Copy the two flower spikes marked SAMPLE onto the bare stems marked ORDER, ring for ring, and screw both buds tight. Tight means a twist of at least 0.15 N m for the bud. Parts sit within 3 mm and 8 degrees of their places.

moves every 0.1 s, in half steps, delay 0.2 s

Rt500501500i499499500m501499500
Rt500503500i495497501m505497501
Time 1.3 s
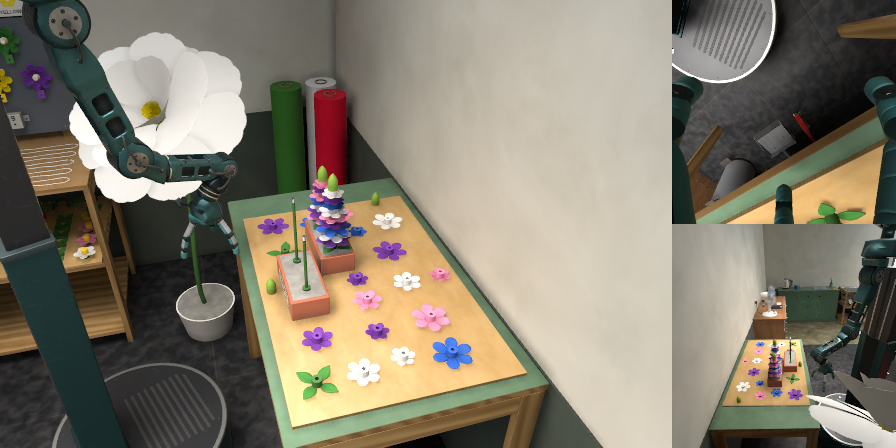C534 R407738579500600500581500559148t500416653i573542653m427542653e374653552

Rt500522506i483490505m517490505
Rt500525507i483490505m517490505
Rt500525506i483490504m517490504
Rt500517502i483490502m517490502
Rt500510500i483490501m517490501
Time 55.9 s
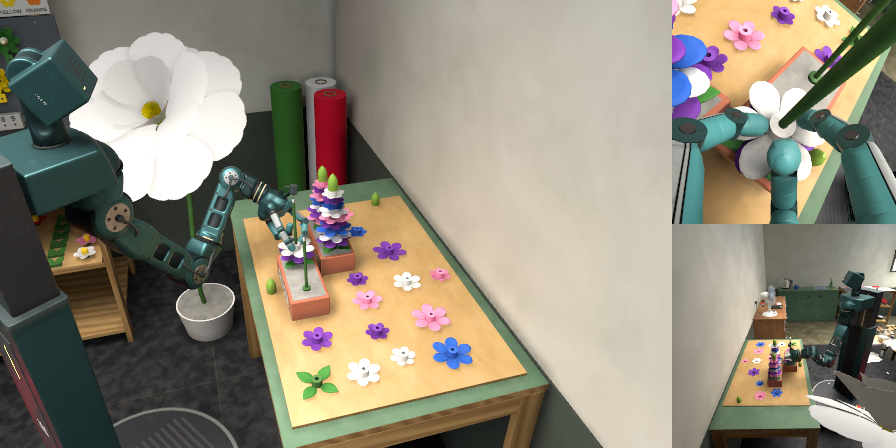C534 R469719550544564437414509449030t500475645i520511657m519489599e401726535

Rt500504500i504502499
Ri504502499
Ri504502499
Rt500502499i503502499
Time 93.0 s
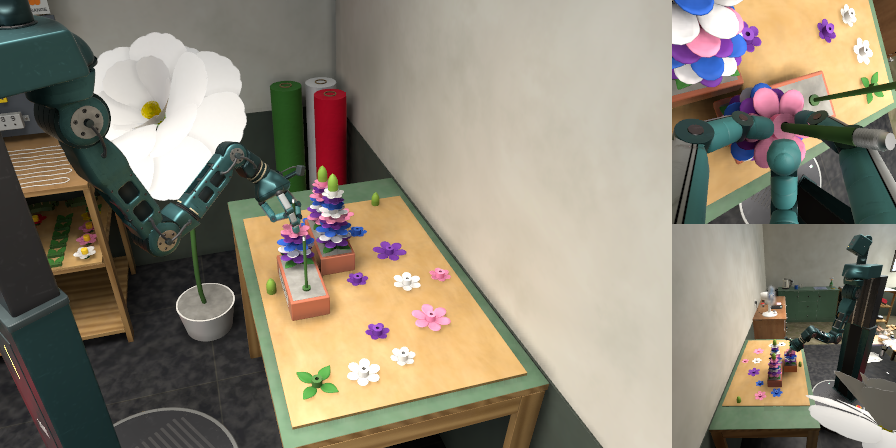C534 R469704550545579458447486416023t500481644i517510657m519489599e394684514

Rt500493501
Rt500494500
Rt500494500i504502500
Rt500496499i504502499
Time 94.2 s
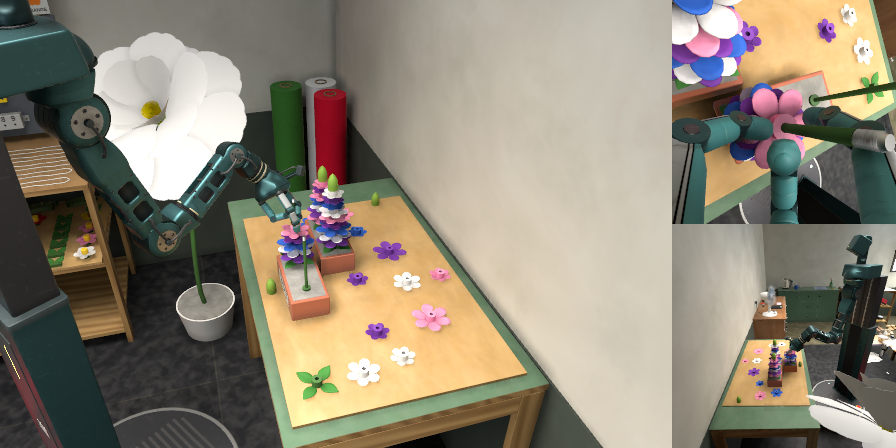C534 R469704550545579459447486416030t500480643i524514655m519489599e394684514

Rt500499501
Rt500501501
Rt500502500
R498500500t500504498
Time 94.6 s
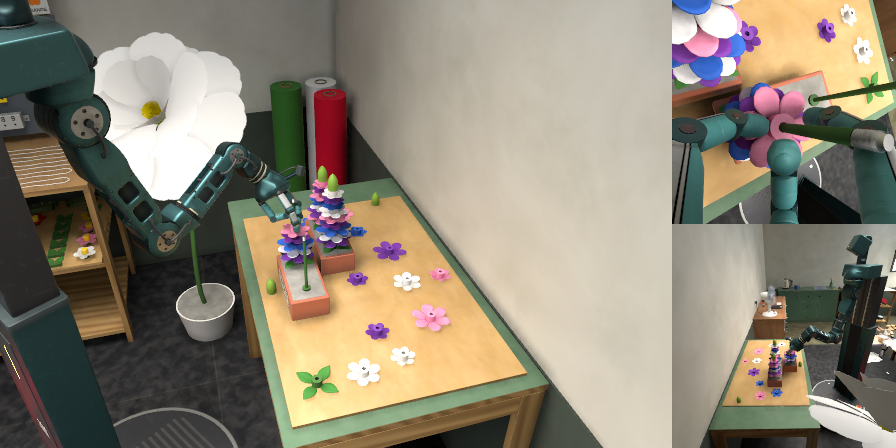C534 R469704549545579459447486416032t500476644i524514654m519489599e394684514

R486488497t500502498
R470472489500498500500
R457466462502494502500t500500499
R452468429504492503500t500501498
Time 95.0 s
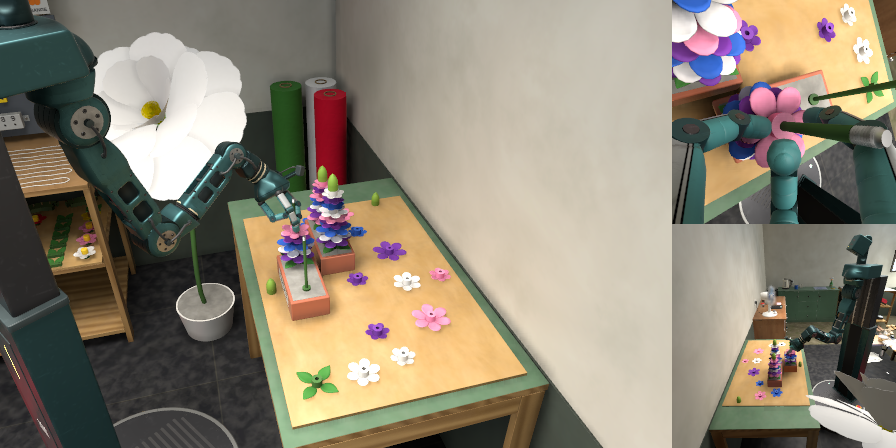C534 R469704549545579459447486416031t500479644i525514654m519489599e393684514

R467478397505490503500t500499500i500500499
R487490379505492503500t500500501
R506500373505498503500i501500499
R520506375504502501500
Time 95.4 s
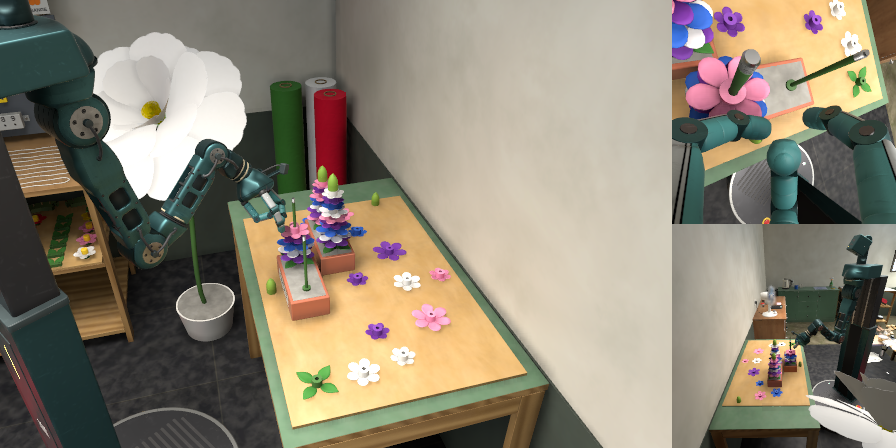C534 R460697537546581464453488413031t500478642i524514654m519489599e386687505

R535514381504506499500t500500501
R547520385504508499500
R561528392504510499500
R574536401504512499500
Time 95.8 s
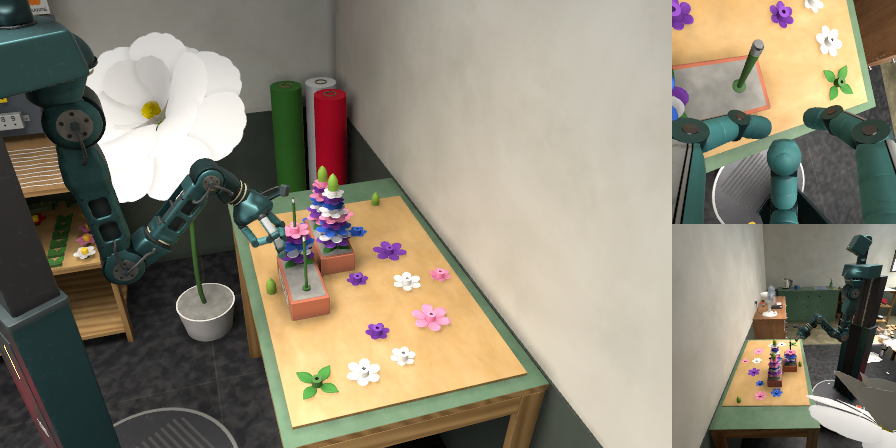C534 R463699511546583467453491412031t500479644i525514653m519489599e379688495

R584544413504512499500
R590548423504512499500
R592552430505512497500
R594554432505512497500
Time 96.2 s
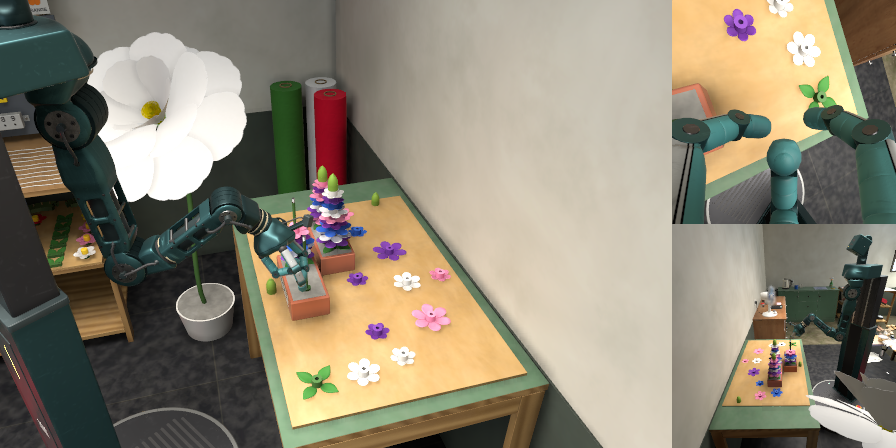C534 R477706490543584467446495416031t500478644i525514653m519489599e385688494

R591558435504512499500
R589564437502512498500
R575570444502510498500
R559572453500508498500
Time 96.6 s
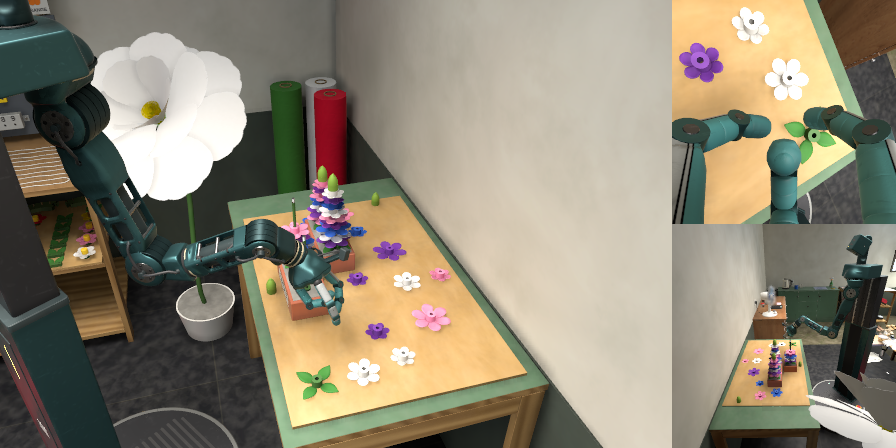C534 R496717476541585467439498421031t500478644i525514653m519489599e399685490

R535562471500506498500
R515550485500504500500
R505530497
hold
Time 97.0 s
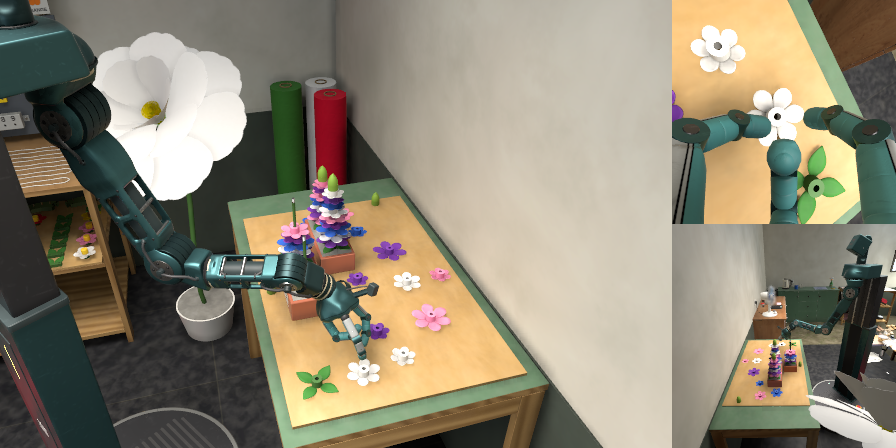C534 R509731465539585465434499425031t500478644i525514653m519489599e410681486

hold
hold
hold
hold
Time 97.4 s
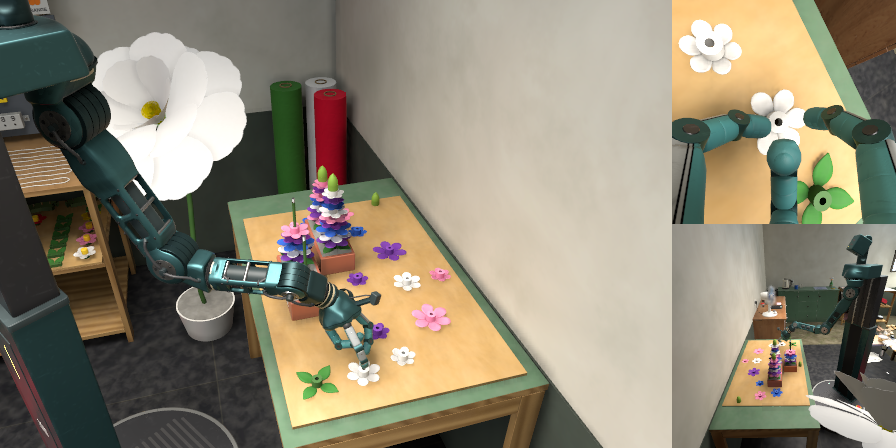C534 R509735465539585465434499425031t500478644i525514653m519489599e411680486

R500518500
R500534498
R500542498
R500536498
R500522500
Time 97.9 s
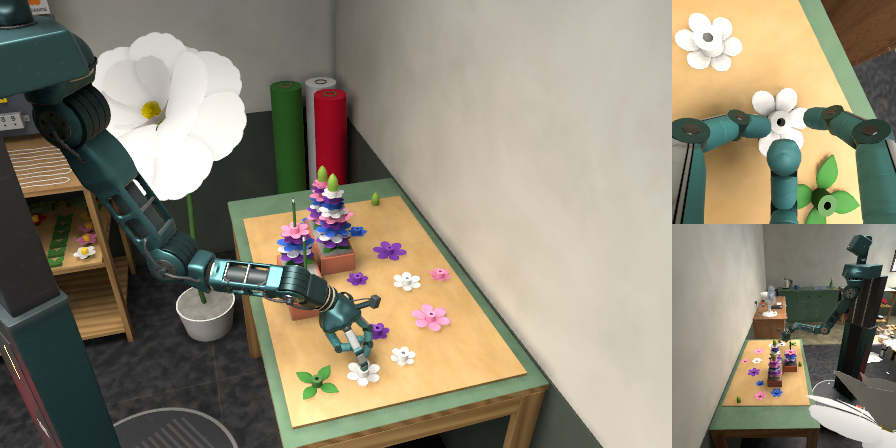C534 R509739465539585465434499425031t500478644i525514653m519489599e412680486

R500508500
hold
hold
Rt500502500i495497500
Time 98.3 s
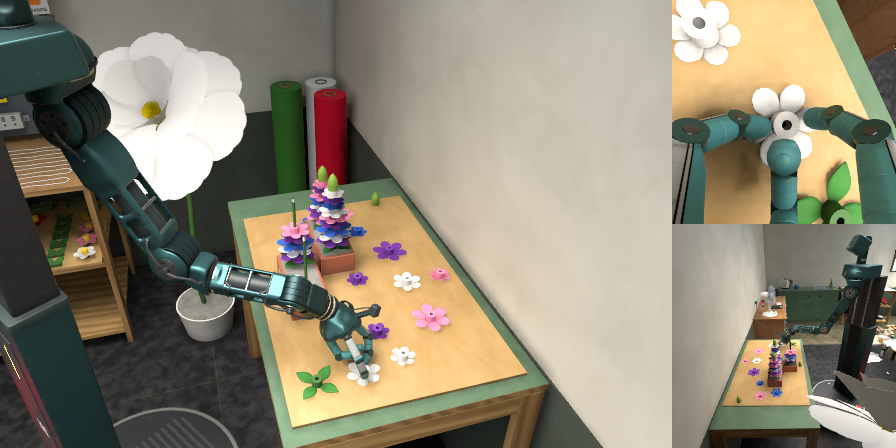C534 R510744464539585465434499425031t500478644i525514653m519489599e413680486

Ri496498501
Rt500501500i496498501
Ri496498501
Ri496498501
Ri496498501
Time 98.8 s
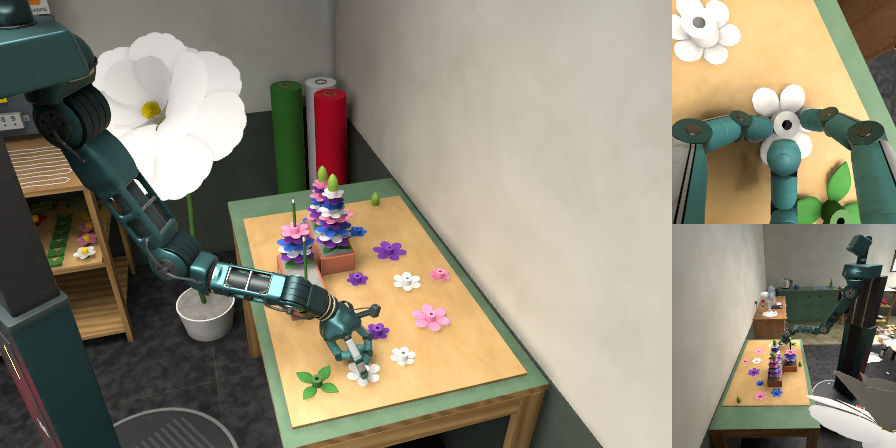C534 R510744464539585465434499425028t500480644i522513654m519489599e413680486

Rt500501499i496498501
Rt500502498i496498500
Rt500501498i496498500
Ri495497500
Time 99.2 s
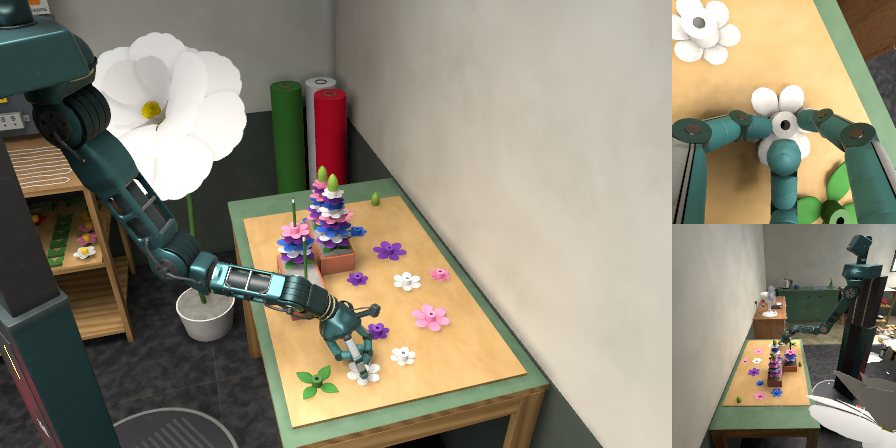C534 R510743464539585465434499425026t500479644i520511655m519489599e413680486

hold
Rt500502498
R502496502
R503478507t500503498
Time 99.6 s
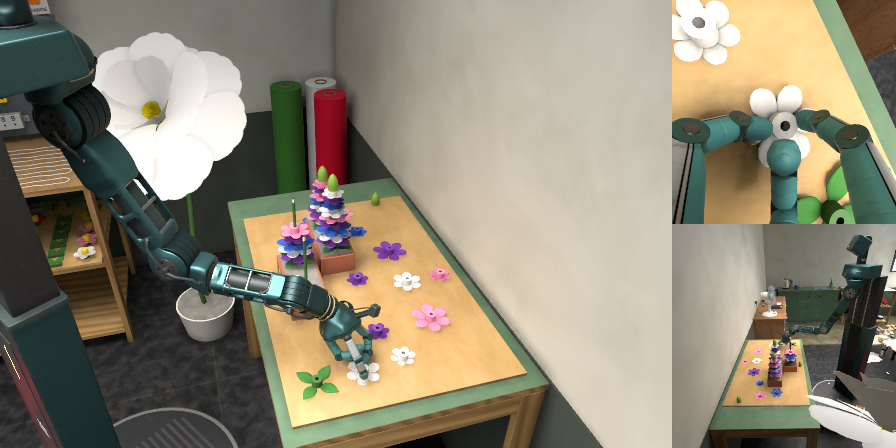C534 R509743464539585465434499425025t500480643i518511657m519489599e413680486

R503456515500498500500
R501430533500496500500
R497414553498494502500
R489404569498494502500
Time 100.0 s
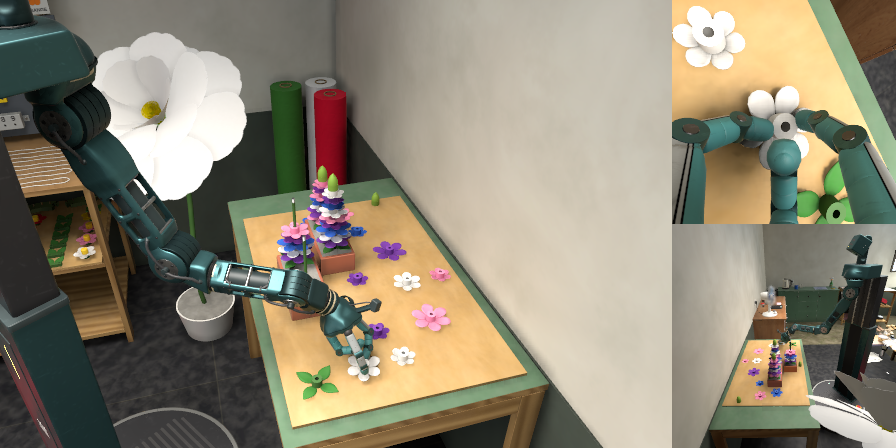C534 R510741465539585465434499425024t500481642i518510657m519489599e412680486

R481402580498496502500
R472404584496498501500
R466408585
R462410584498502500500
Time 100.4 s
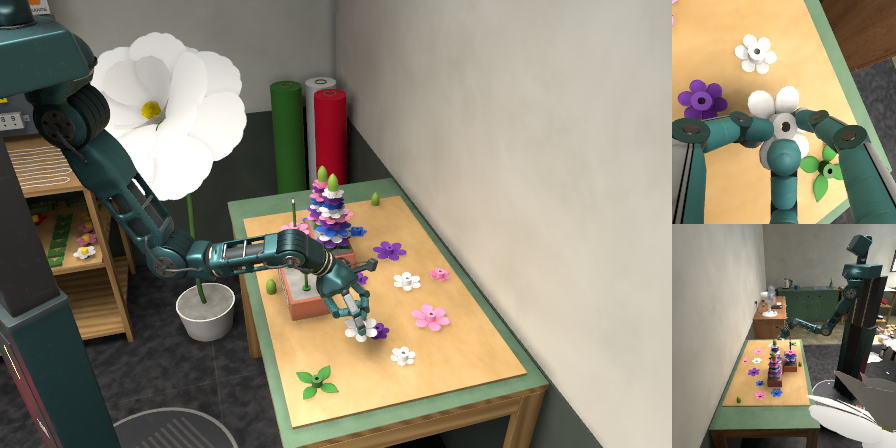C534 R508720479540585465437498422024t500481642i518510657m519489599e409682491

R458410585
R455412587500502498500
R455416589500502498500
R454420591
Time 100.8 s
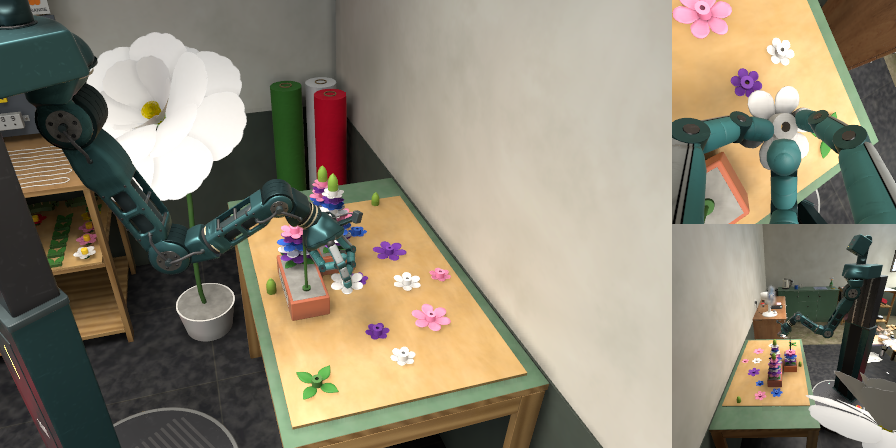C534 R500701497540584464437497422024t500481642i518510657m519489599e407682497

R454422594500502500500
R451430596502502500500
R448436601502502498500
R442448602502502498500
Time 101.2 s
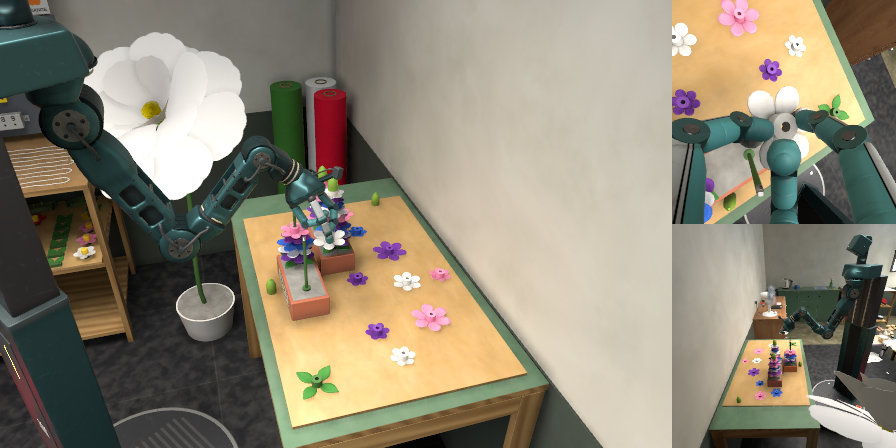C534 R490684515541583463436498423024t500481642i518510657m519489599e410680506

R437462603
R437480597500504500500
R443498588500504498500
R459518561
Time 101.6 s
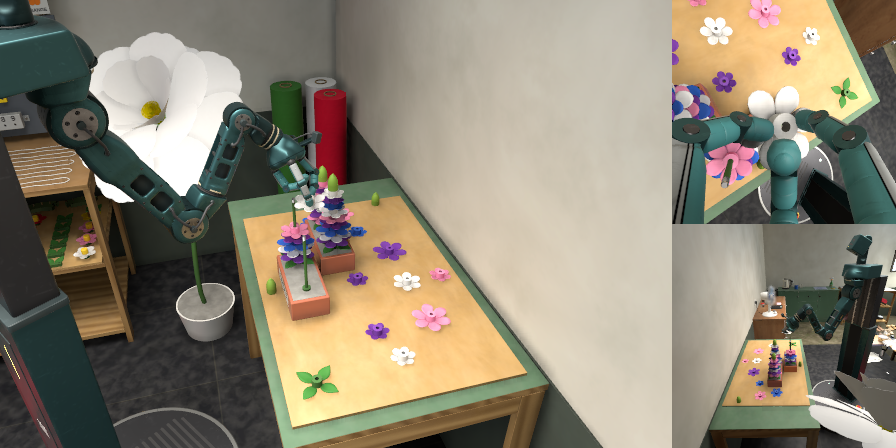C534 R478673537542584464435500424024t500481642i518510657m519489599e410677520

R475528533
R489520512
hold
R502500500
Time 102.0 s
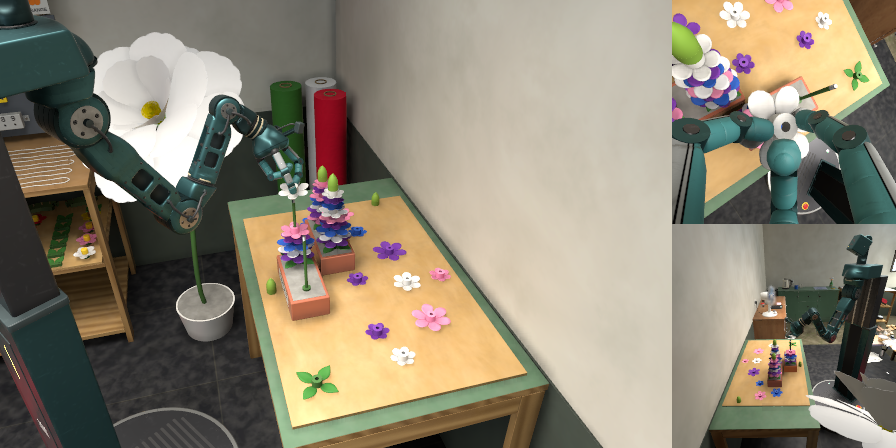C534 R469675550542583463434500425024t500481642i518510657m519489599e404677526

hold
hold
R502504500491500506500
R502508498481500510500
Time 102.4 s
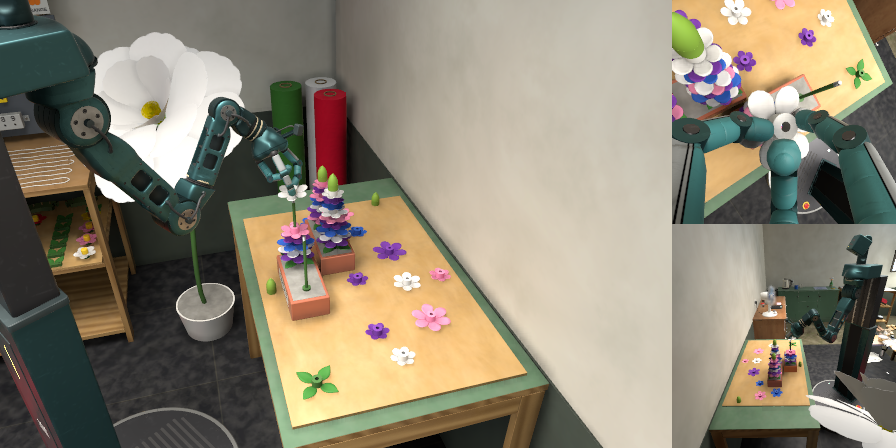C534 R469676550542583463434500425024t500481642i518510657m519489599e404677526

R502510498484500507500
R502510500
R500508500
R498508500
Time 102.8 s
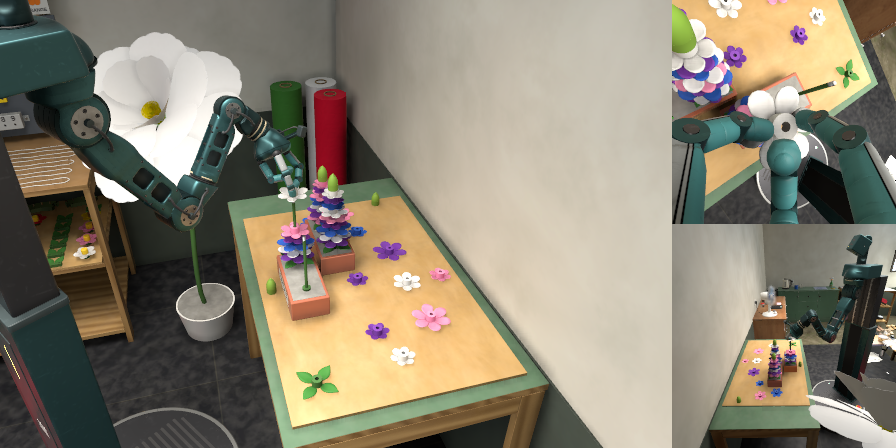C534 R469677550538582456434491426024t500481642i518510657m519489599e405676528

R500512498
R500512500
R500508500
Rt500499503
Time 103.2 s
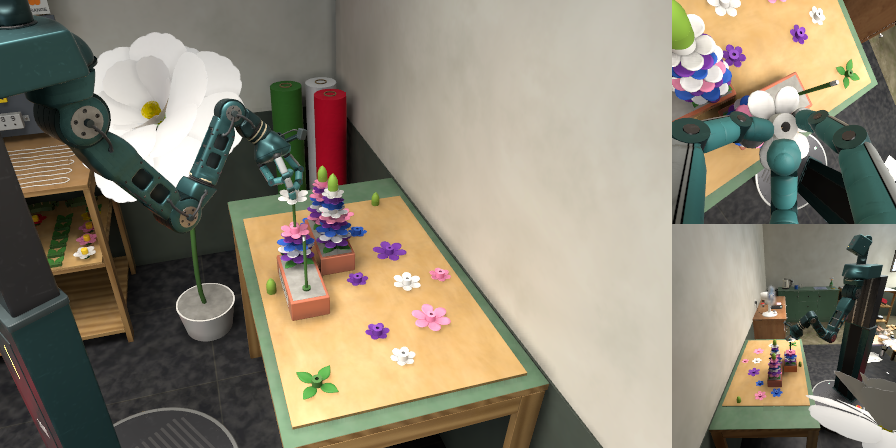C534 R469679550538581456434491426024t500481642i518510657m519489599e404676527

hold
R500500500t500500503
hold
R500502500t500504498
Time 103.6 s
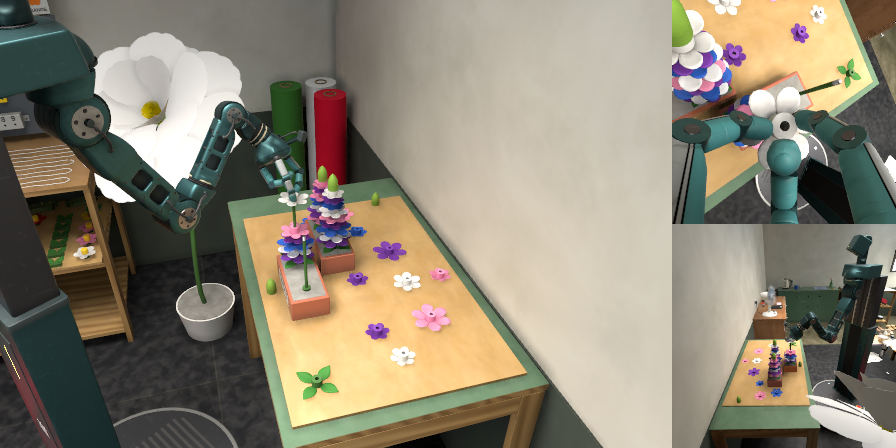C534 R469680550538581456434491426024t500480643i518510657m519489599e404677526

R500504498t500502498
R500508498
R500512500
R500512500
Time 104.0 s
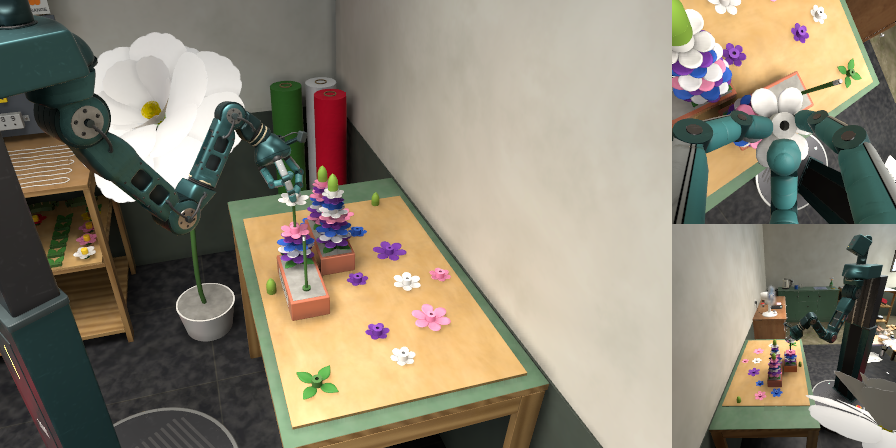C534 R469681550538581456434491426024t500480644i517510657m519489599e404677526

R500512500
R500510500
R502508500
R502504500
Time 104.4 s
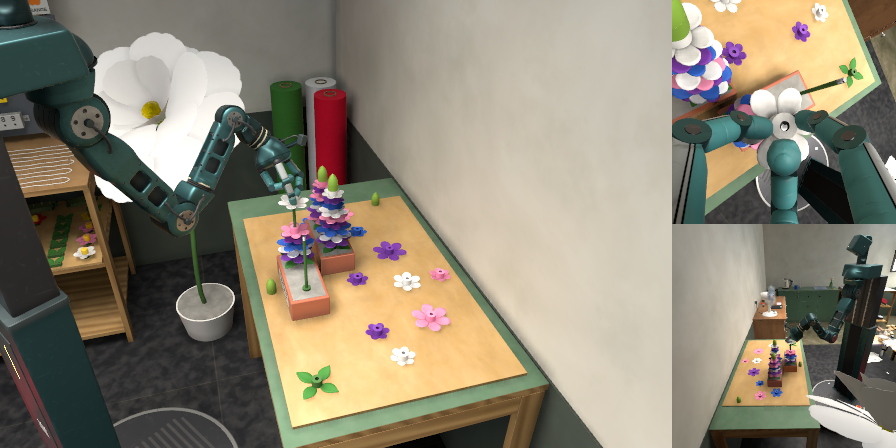C534 R469683550538581456434491426024t500480644i517510657m519489599e403678525

hold
hold
R500518500498500502500
R500538500
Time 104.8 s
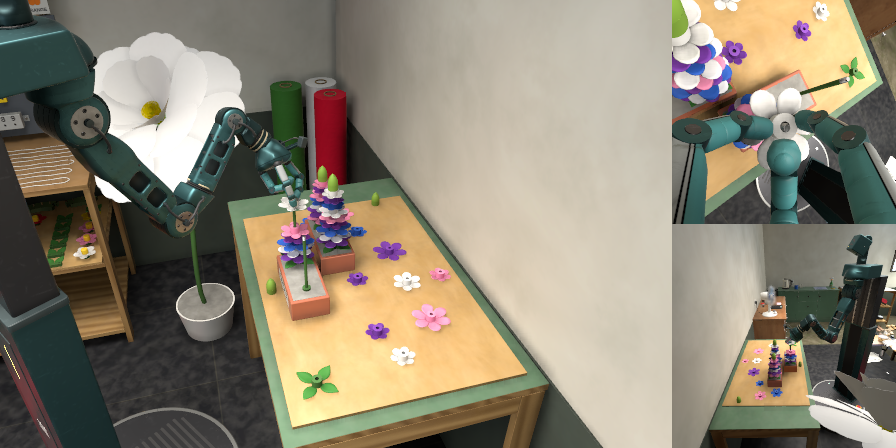C534 R469684550538581456434491426024t500480644i517510657m519489599e402678525

R500558502496500501500
R502566502496500499500
R502558502496500499500
R500542500
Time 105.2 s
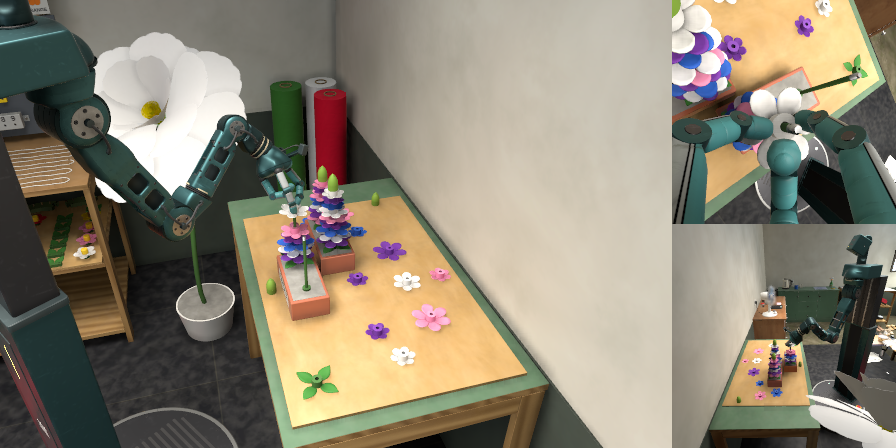C534 R469691550537581454434489426024t500480644i517510657m519489599e400680522

R500522500498498500500
hold
hold
hold
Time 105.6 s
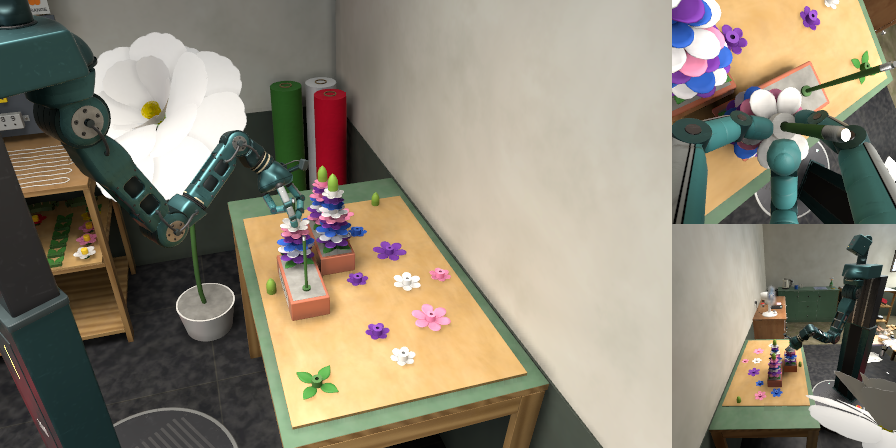C534 R469700550538580453434487426024t500480644i517510657m519489599e397682520

Rt500494502i504502500
Rt500493501
Rt500494500i504502500
Ri504502499
Rt500501498i504502499
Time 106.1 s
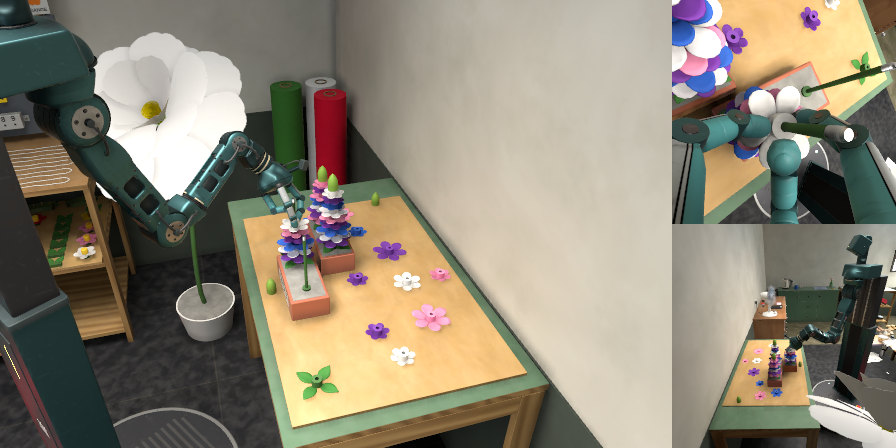C534 R469700550538579453434487426027t500478644i519511657m519489599e397682520

Rt500505498i504502500
Rt500506499i503502499
Rt500503501i503501499
Rt500500502i503502499
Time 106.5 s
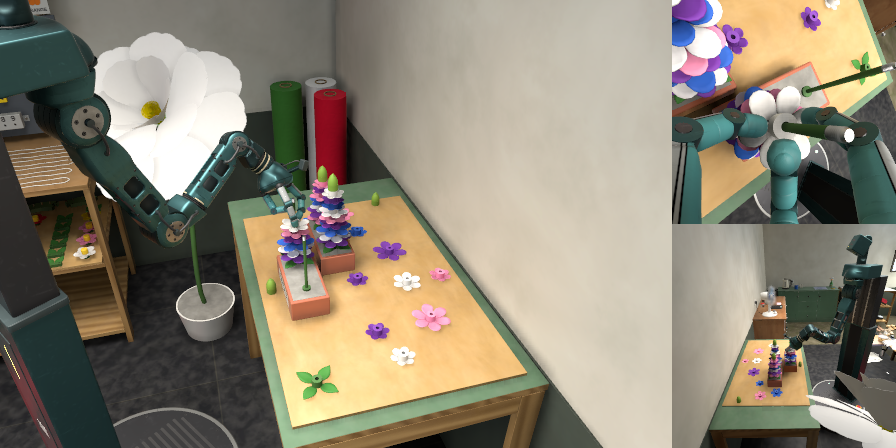C534 R469700550538579453434487426032t500476642i524514656m519489599e397682520

Ri502501499
Ri501501499
hold
Ri499500499
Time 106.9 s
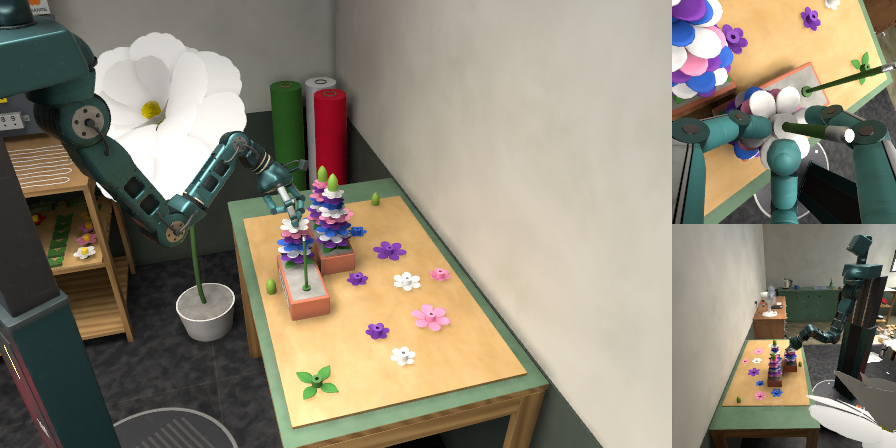C534 R469700550538579453434487426032t500479644i527515655m519489599e397682520

R495494503i499499499
R482480506i498499499
R464462515500492500500i499499499
R441448528497480504500
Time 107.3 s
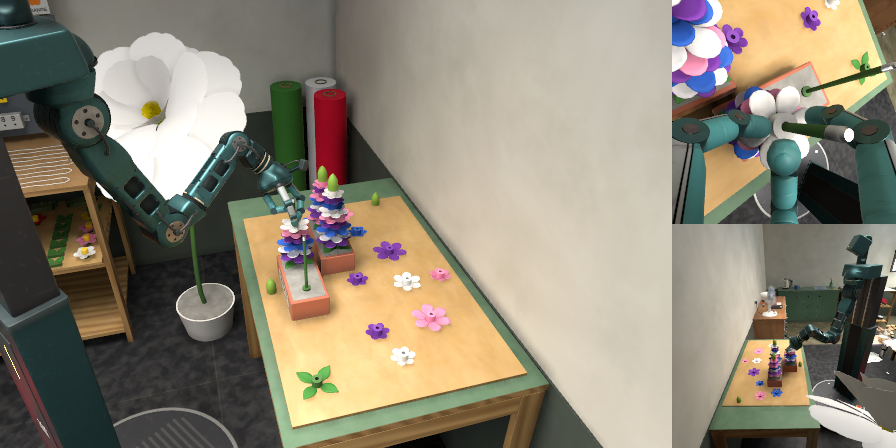C534 R469700550538579453434487426032t500479644i526515654m519489599e397682520

R431448539497468505500i500500499
R435460548498454508500
R446480552498444508500
R460496555497438505500
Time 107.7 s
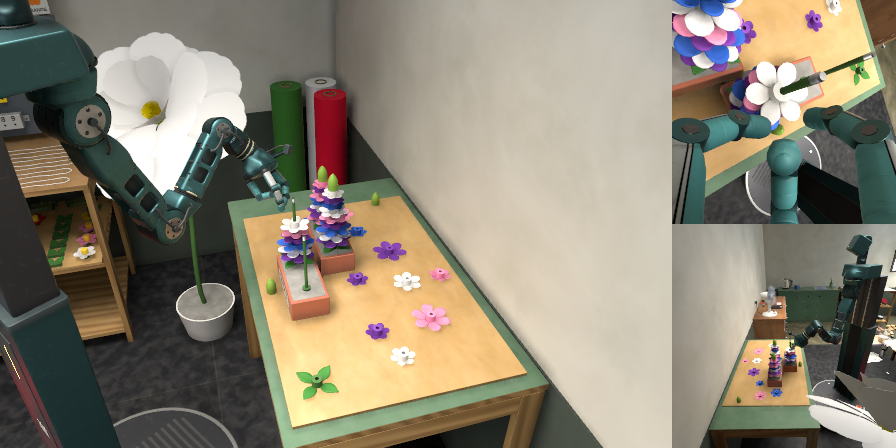C534 R460692555541580456442486420031t500478644i525514653m519489599e395681522

R472506555497440504500
R480512557500444502500
R485516550500452502500
R490516539500464500500
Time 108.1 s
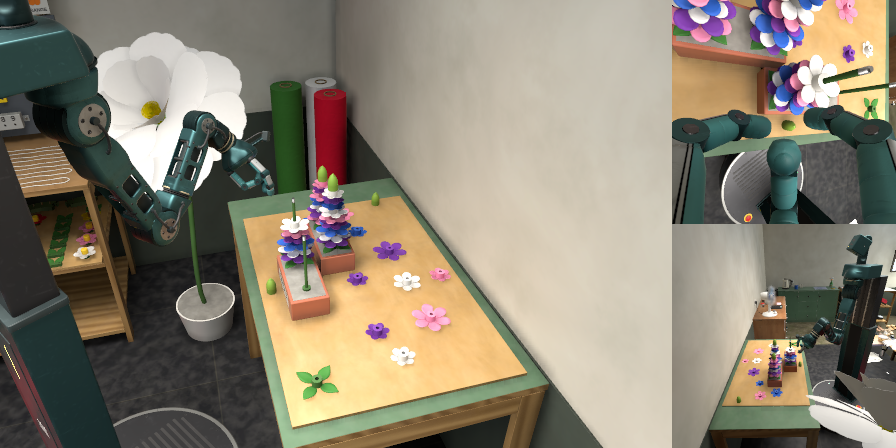C534 R450688568554581476484482403031t500478644i525515653m519489599e391682521

R494512527502478500500
R497506514502490500500
hold
hold
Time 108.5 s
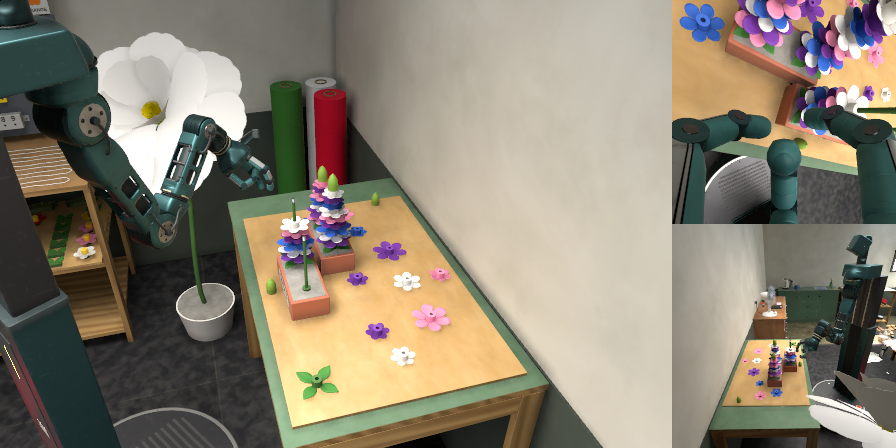C534 R447691577558581491510482402031t500478644i525515653m519489599e390683520

hold
R500492498e500492500
R500478498e500478500
R500460500e502462502
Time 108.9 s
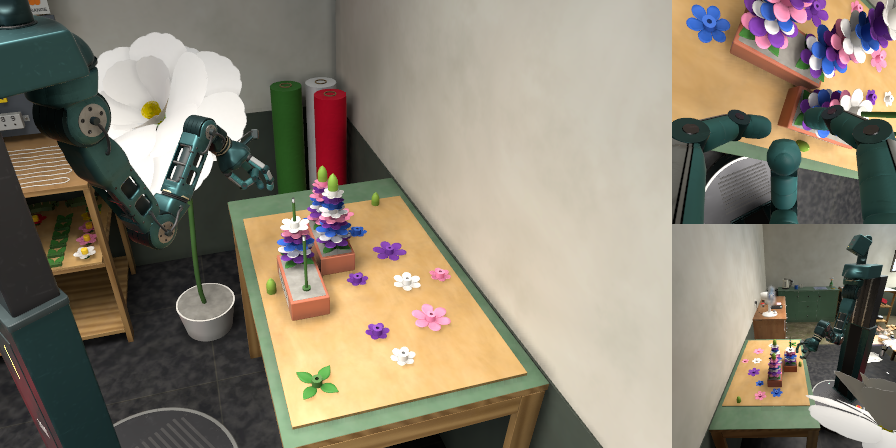C534 R447691577558581492511482402031t500478644i525515653m519489599e390683520

R500448500e503454505
R500446500e503452505
R500452500e502454502
R500456500e500456500
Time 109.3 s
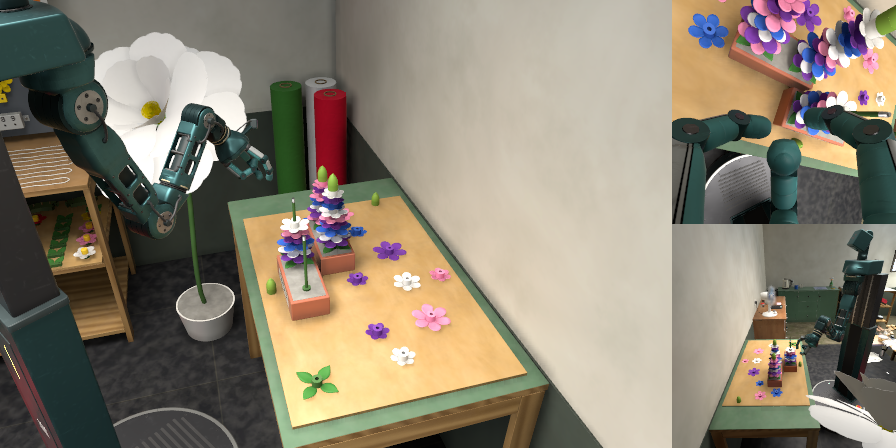C534 R447684577558581492511483402031t500478644i525515653m519489599e391677520

R500464500e497458495
R500480500e495470493
hold
hold
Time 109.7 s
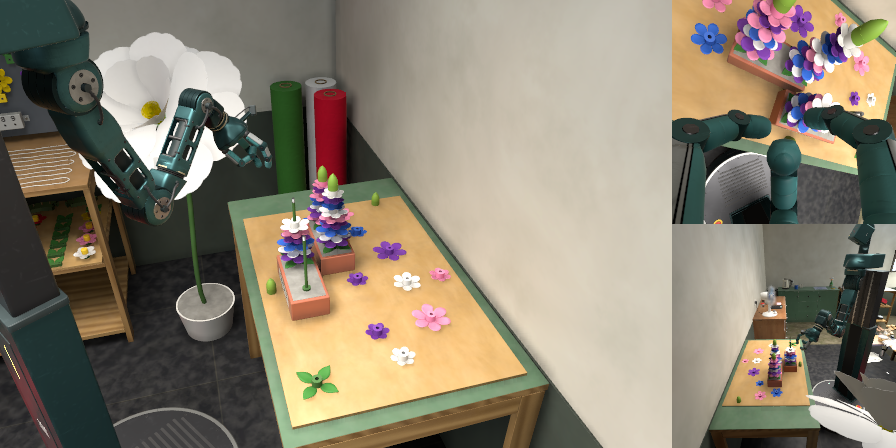C534 R447674577558581492511483402031t500478644i525515653m519489599e391667520

hold
hold
R500498500
B504500500
B515500500
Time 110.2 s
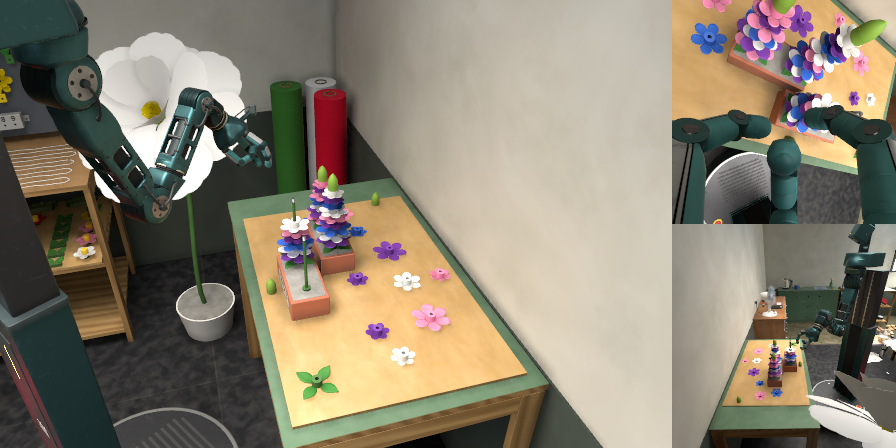C534 R447674577558581492511482402031t500478644i525515653m519489599e390666520

B529500500
B542500500
B552500500
B560500499
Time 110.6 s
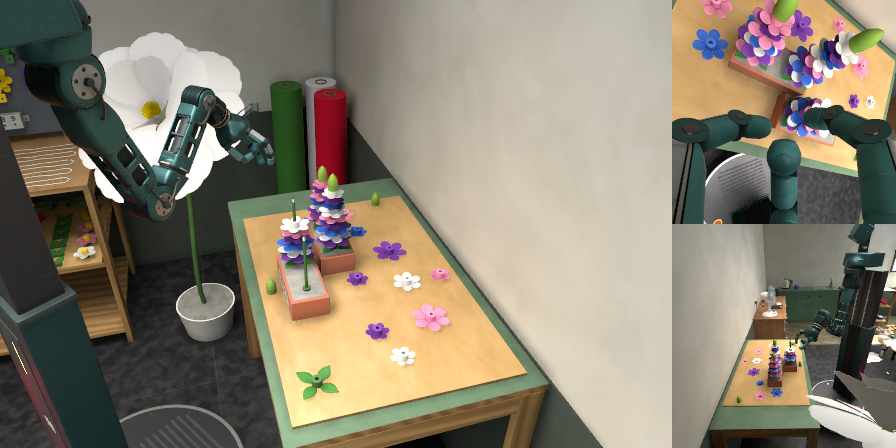C534 R449673579559581493511483402031t500478644i525515653m519489599e394666524

B564500499
B566500499
B564500500
B559500500
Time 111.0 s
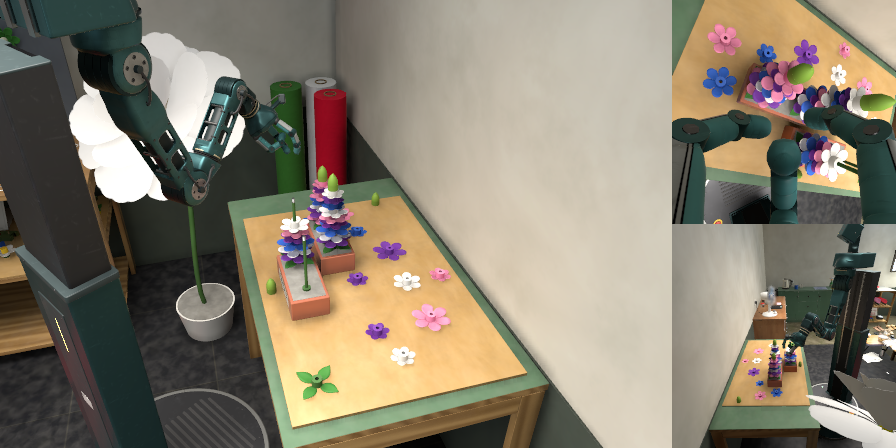C534 R465674596558581492511483402031t500478644i525515653m519489599e410666541

B550500500
B540500500
B528500500
B514500500
